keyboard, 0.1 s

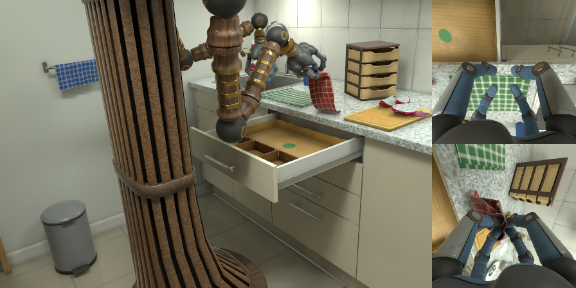R 411 314 1600, 67 60 43, 74 -56 -37, 7, tips 0 -15 174, 10 0 171, 3 11 171, -10 -3 171. L 200 385 1877, 0 100 0, -97 0 22, 50, tips 0 35 179, 35 0 179, 0 -35 179, -34 0 179. Base. Camera 1413, -3 35 93, 100 8 0

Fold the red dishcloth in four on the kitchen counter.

R> r12 s1 k1 j1 x7
